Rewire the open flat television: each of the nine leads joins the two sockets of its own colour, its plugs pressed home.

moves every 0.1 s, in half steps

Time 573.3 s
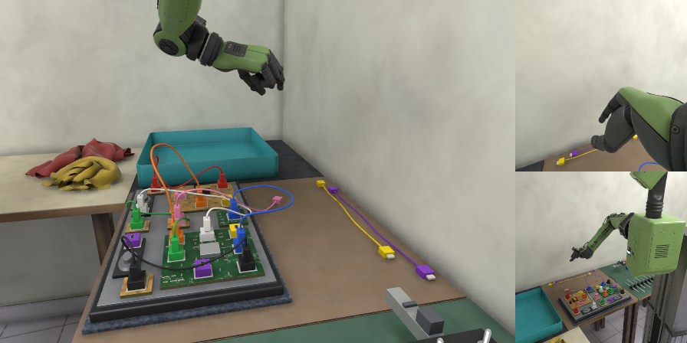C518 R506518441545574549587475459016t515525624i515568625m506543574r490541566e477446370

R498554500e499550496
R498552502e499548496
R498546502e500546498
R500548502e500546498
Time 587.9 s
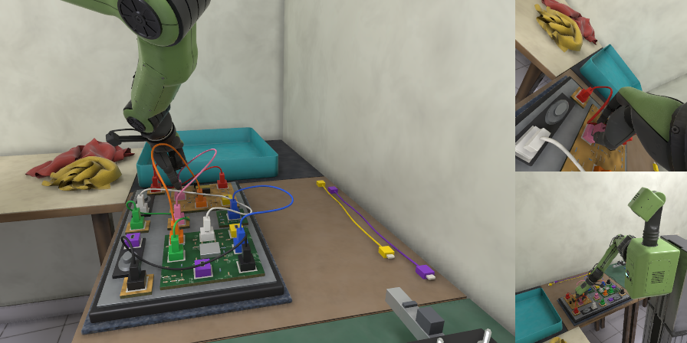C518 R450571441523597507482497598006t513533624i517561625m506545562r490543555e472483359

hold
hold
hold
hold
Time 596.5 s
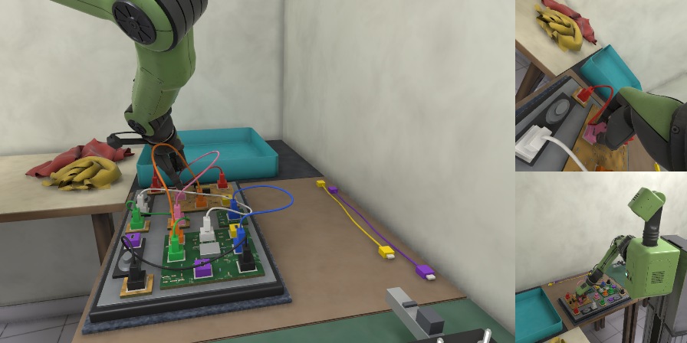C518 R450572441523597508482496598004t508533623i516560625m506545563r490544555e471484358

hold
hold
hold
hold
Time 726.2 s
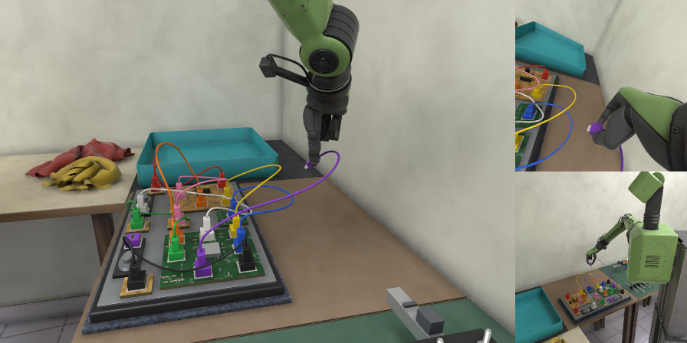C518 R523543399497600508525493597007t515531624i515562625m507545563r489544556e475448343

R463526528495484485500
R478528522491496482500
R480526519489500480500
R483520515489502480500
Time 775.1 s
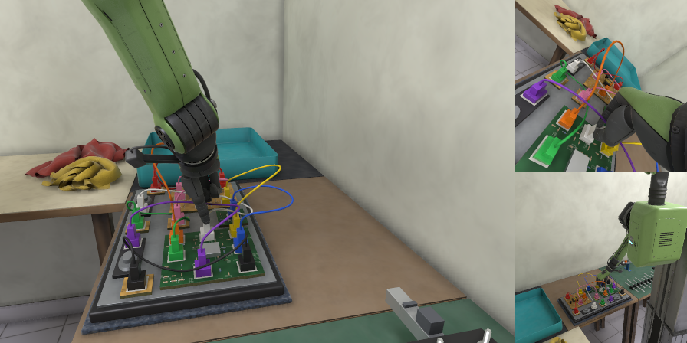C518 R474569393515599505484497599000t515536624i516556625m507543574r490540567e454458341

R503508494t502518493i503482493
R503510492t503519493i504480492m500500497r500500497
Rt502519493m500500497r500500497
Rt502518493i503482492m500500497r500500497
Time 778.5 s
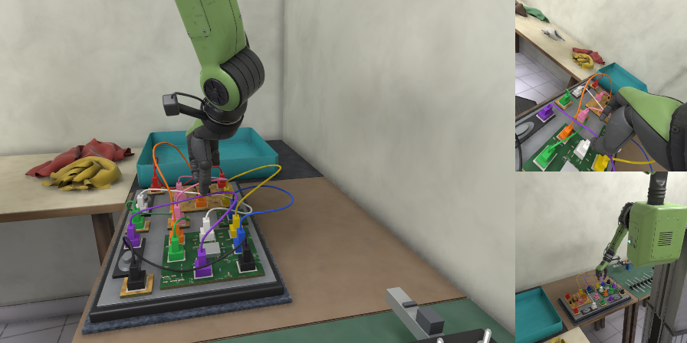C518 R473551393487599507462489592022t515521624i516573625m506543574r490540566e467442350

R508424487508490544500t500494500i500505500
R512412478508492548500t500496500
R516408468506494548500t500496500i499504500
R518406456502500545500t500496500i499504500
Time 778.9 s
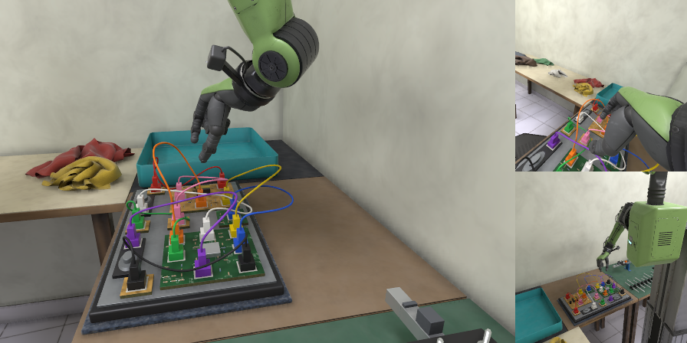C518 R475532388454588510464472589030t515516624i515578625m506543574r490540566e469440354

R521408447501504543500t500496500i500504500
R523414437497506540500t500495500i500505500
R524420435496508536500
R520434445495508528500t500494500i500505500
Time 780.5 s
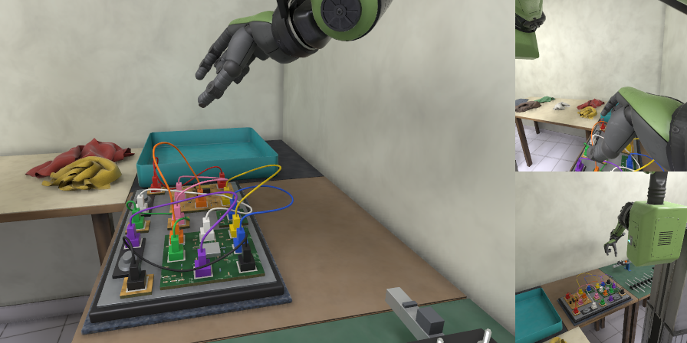C518 R481509371429569512482466592043t515507624i515586625m506543574r490540566e468442353

done
